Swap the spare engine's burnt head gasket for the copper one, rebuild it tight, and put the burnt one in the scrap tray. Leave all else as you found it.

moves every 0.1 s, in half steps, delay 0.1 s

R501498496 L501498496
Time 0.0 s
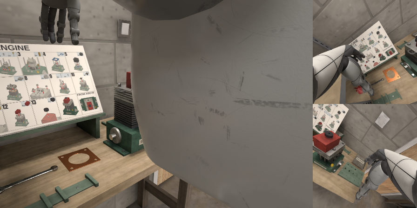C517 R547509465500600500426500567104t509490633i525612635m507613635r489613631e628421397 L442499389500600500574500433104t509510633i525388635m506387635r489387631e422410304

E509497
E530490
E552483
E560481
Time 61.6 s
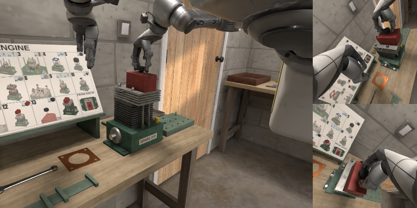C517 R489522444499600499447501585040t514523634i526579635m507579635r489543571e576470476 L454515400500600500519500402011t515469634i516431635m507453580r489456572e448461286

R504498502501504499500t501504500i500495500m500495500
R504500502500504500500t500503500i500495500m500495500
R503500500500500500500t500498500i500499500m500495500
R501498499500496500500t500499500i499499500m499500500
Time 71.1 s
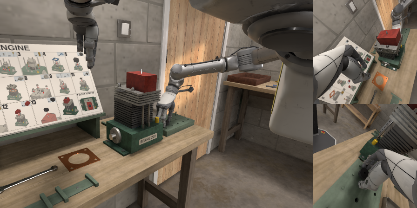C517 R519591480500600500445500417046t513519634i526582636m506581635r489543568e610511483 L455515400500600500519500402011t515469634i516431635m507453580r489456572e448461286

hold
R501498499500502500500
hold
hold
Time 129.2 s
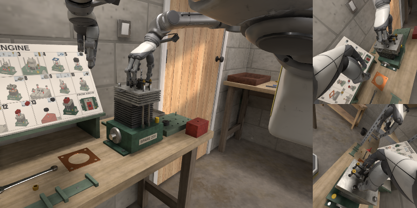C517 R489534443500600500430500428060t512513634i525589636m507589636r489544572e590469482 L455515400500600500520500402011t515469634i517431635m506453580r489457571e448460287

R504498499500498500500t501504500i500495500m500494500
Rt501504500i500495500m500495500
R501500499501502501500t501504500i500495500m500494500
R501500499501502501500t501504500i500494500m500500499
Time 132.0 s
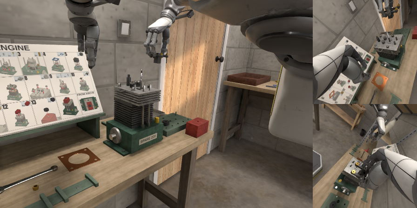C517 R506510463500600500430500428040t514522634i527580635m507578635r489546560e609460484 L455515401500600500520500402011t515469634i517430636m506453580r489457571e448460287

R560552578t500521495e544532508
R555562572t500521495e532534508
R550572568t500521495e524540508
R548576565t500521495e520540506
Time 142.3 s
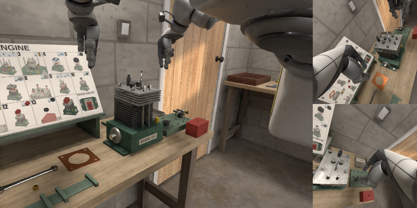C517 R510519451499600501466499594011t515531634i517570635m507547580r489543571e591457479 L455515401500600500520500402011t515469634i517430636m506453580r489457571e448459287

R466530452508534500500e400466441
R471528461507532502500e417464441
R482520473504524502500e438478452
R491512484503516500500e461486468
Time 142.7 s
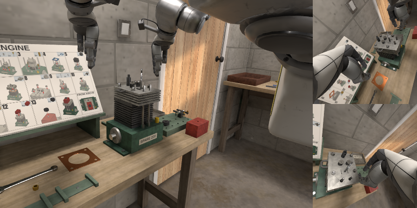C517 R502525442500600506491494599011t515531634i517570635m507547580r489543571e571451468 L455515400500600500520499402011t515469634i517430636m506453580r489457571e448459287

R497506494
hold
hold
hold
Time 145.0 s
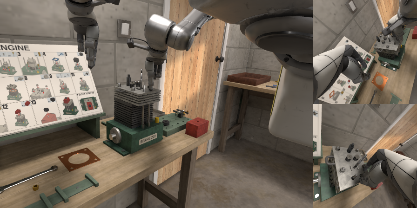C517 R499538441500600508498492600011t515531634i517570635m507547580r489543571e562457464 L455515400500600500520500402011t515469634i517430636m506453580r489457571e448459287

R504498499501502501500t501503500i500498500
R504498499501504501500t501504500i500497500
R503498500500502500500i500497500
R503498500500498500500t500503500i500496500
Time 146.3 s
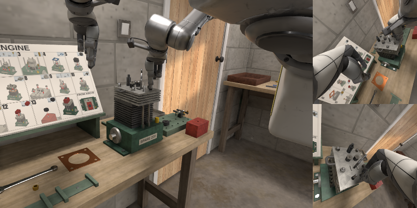C517 R499538441500600508498492600000t517539634i517561636m507547580r489543571e562457464 L455515400500600500520500402011t515469634i517430636m506453580r489457571e448459287

Rt501511496i502490496r500500497
Rt501511497m500500496r500500497
Rt501510497m500500497r500500497
Rt501510497m500500497r500500497
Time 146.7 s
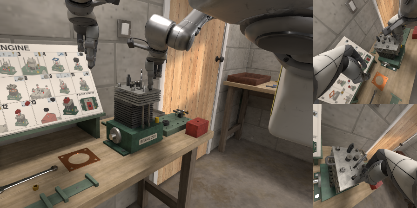C517 R499538441500600508498492600000t517540634i518559635m507547576r489543568e562457464 L455515400500600500520500402011t515469634i517430636m506453580r489457571e448459287

Rt501510497m500500497r500501497
R503496500
Rt501510497m500500497r500501497
hold
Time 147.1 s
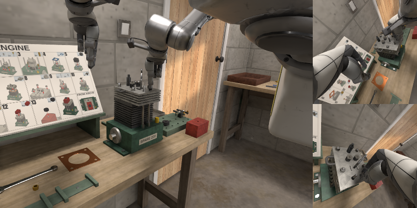C517 R499538441500600508498492600000t517540634i518559635m507547572r489544564e562457464 L455515400500600500520500402011t515469634i517430636m506453580r489457571e448459287

Rt501510497m500500497r500501498
hold
Rt501510497m500501498r500501499
R504492499
R504482499
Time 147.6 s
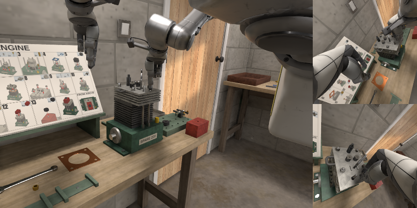C517 R499538441500600508498492600000t517540634i518559635m507548569r489546561e562457464 L455515400500600500520500402011t515469634i517430636m506453580r489457571e448459287

R503466500
R503452500
R503438500e513458493
R503428500e515438483
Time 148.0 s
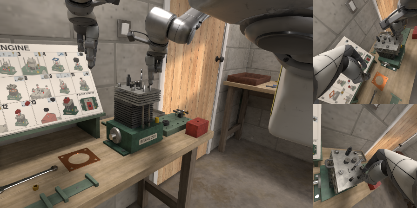C517 R499532440499600508498492600000t517540634i518559635m507548568r489546561e564453464 L455515400500600500520500402011t515469634i517430636m506453580r489457571e448459287

R503420500e519424476
R503416500e520436481
R503416500e520450486
R503418500e520454486
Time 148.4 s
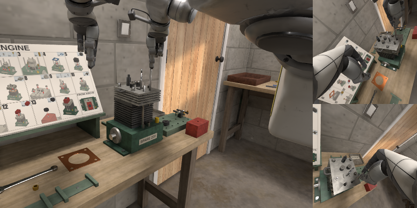C517 R499516440499600508498492600000t517540634i518559635m507548568r489546561e568439460 L455515400500600500520500402011t515469634i517430636m506453580r489457571e448459287

R503426500e520444475
R504434499e518446472
R504446499e515464481
R504460502e509482492
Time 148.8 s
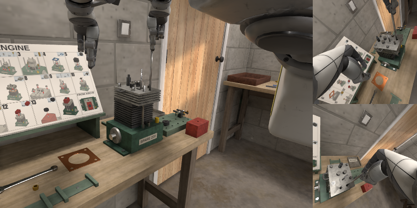C517 R499500440499600508498492600000t517540634i518559635m507548568r489546561e573428456 L455515401500600500520500402011t515469634i517430636m506453580r489457571e448459287

R504476504
R505488506
R508496506
R512498510
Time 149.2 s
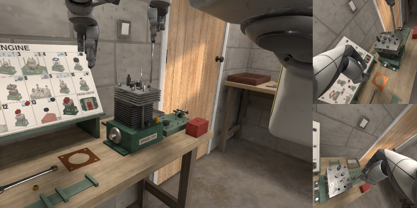C517 R499495441500600508498492600000t517540634i518559635m507548568r489546561e575424455 L455515401500600500520500402011t515469634i517430636m506453580r489457571e448459287

R518498516
R522498523
R526500533
R529500542
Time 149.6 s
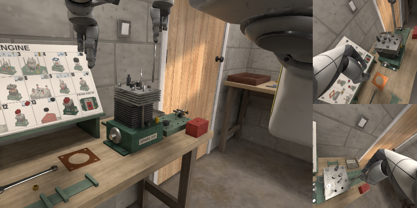C517 R502495444500600508498492600000t517540634i518559635m507548568r489546561e579425457 L455515400500600500520500402011t515469634i517430636m506453580r489457571e448459287

R528498550t502511496i501491497r500501500
R530498557
R528498567
R525498576e545514527
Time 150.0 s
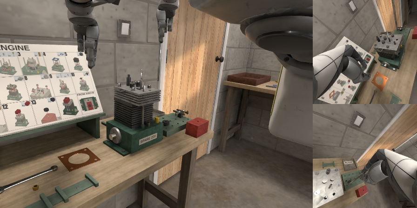C517 R507495455500600508498492600000t517541634i517560635m507548568r489547560e587427463 L455515400500600500520500402011t515469634i517430636m506453580r489457571e448459287

R520498580e542514524
R518500583e536518524
R512504582
R505510581
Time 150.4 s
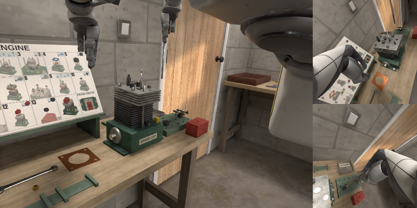C517 R511495471500600507498493600000t517541633i517560635m507548568r489547561e596430468 L455515401500600500520500402011t515469634i517430636m506453580r489457571e448459287

R501520574
R500532566
R498546557e498546524
R499554545
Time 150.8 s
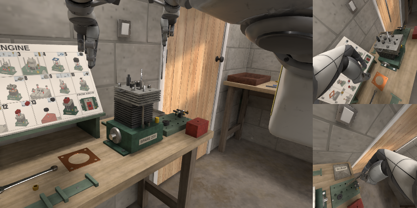C517 R511499487500600507498493600000t517541633i517560635m507548568r489547561e600435473 L455515401500600500520500402011t515469634i517430636m506453580r489457571e448459287

R498564532
R499572523
R500576514
R500578508e484540512
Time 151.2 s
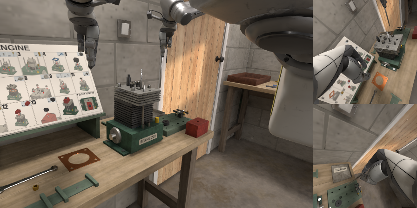C517 R510513495500600507498493600000t517541633i517560635m507548568r489547561e599445477 L455515401500600500520500402011t515469634i517430636m506453580r489457571e448459287

R501582501e479540509
R501582499e479544509
R503580500e481546509
R503574500
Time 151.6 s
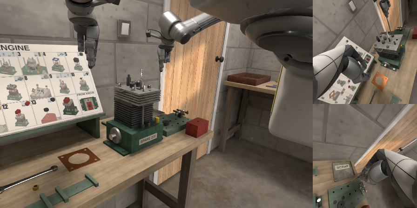C517 R510530497500600508498492600000t517541633i517560635m507548568r489547561e595453479 L455515401500600500520500402011t515469634i517430636m506453580r489457571e448459287

R503568497
R503560497
R501550499
R501540499
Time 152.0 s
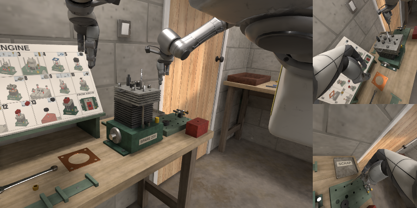C517 R510546497500600508498492600000t517541633i517560635m507548568r489547561e593462481 L455515401500600500520500402011t515469634i517430636m506453580r489457571e448459287

R503528500
R504518499
Rt502509497i502489496
R501500499
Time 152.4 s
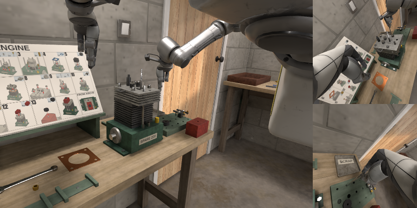C517 R510553497500600508498492600000t517541633i517560635m507548568r489547561e591466482 L455515401500600500520500402011t515469634i517430636m506453580r489457571e448459287

hold
hold
hold
hold
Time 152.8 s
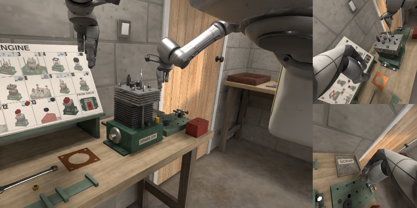C517 R510553497500600508498492600000t517541633i518560635m507548568r489547561e591467482 L455515401500600500520500402011t515469634i517430636m506453580r489457571e448459287

hold
hold
hold
R503498497
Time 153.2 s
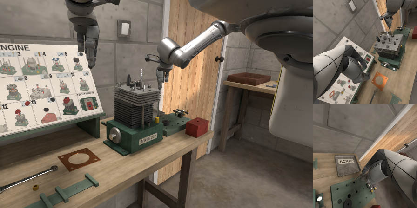C517 R510553497500600508498492600000t517541633i518560635m507548568r489547561e591467482 L455515401500600500520500402011t515469634i517430636m506453580r489457571e448459287

hold
hold
hold
R501498501
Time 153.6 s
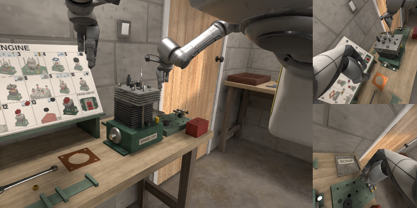C517 R510553496500600508498492600000t517541633i518560635m507548568r489547561e591467482 L455515401500600500520500402011t515469634i517430636m506453580r489457571e448459287

R501500501e492498497
R503502500
R501502499
hold
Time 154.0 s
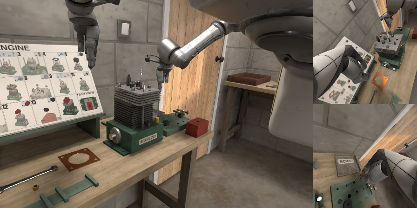C517 R510553497500600508498492600000t517541633i518560635m507548568r489547561e591466481 L455515401500600500520500402011t515469634i517430636m506453580r489457571e448459287

R501502499
R503502500
R503502500
hold
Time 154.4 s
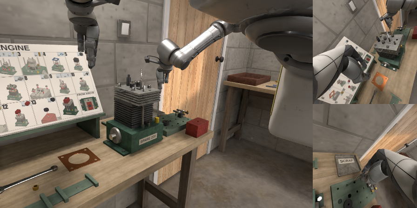C517 R510554497500600508498492600000t517541633i518560635m507548568r489547561e591467481 L455515401500600500520500402011t515469634i517430636m506453580r489457571e448459287

hold
hold
R501500499
hold
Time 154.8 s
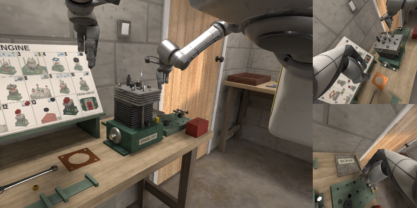C517 R510554497500600508498492600000t517541633i518560635m507548568r489547561e591467482 L455515401500600500520500402011t515469634i517430636m506453580r489457571e448459287

hold
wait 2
R503496500
R501492499
R499490499
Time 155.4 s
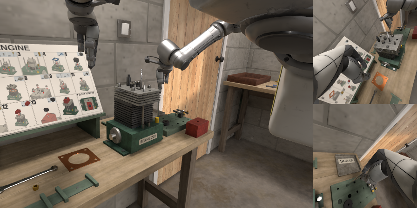C517 R510554497500600508498492600000t517541633i518560635m507548568r489547561e591467482 L455515401500600500520500402011t515469634i517430636m506453580r489457571e448459287

R499492499
R499496499
hold
R501500499
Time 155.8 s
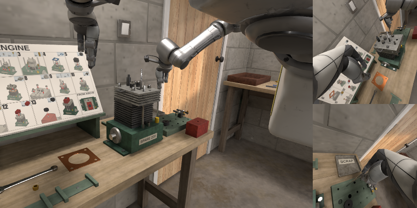C517 R509554497500600508498492600000t517541633i518560635m507548568r489547561e590467481 L455515401500600500520500402011t515469634i517430636m506453580r489457571e448459287

R503502500
R503502500
R503502500
hold
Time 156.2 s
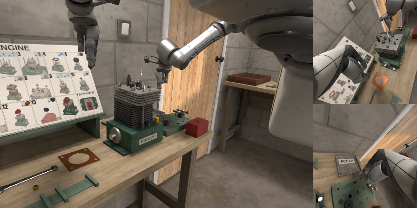C517 R509554497500600508498492600000t517541633i518560635m507548568r489547561e590467481 L455515401500600500520500402011t515469634i517430636m506453580r489457571e448459287

hold
R501498499
hold
hold
hold
R503500500
hold
hold
R501500499
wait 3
R504496499
R504492499
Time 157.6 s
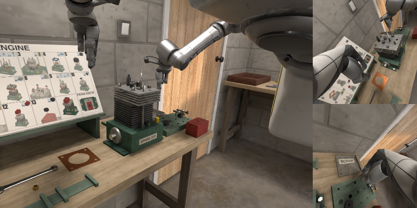C517 R509555497500600508498492600000t517541633i518560635m507548568r489547561e590467481 L455515401500600500520500402011t515469634i517430636m506453580r489457571e448459287

R507490499
R511492500
R510496499
hold
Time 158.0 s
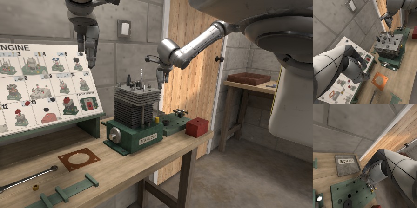C517 R510554497500600508498492600000t517541633i518560635m507548568r489547561e591467482 L455515401500600500520500402011t515469634i517430636m506453580r489457571e448459287

R503500500
R503502500
R501502499
R501502499
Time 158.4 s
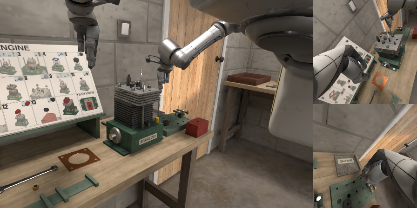C517 R511554497500600508498492600000t517541633i518560635m507548568r489547561e592467482 L455515401500600500520500402011t515469634i517430636m506453580r489457571e448459287

hold
hold
hold
R501500499
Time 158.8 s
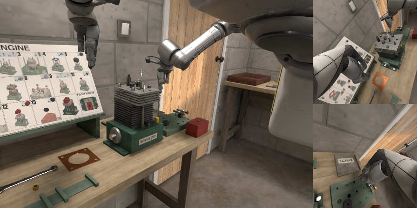C517 R511554497500600508498492600000t517541633i518560635m507548568r489547561e592467482 L455515401500600500520500402011t515469634i517430636m506453580r489457571e448459287

hold
hold
R504500499
hold
hold
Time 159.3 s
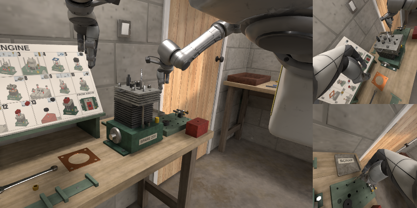C517 R511555497500600508498492600000t517541633i518560635m507548568r489547561e592467482 L455515401500600500520500402011t515469634i517430636m506453580r489457571e448459287

hold
R501496499
R500492500
R497490503
R497492506
hold
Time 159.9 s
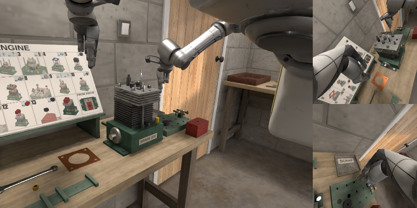C517 R510554497500600508498492600000t517541633i518560635m507548568r489547561e592467482 L455515401500600500520500402011t515469634i517430636m506453580r489457571e448459287

hold
R501500499
R501502499
R501504499
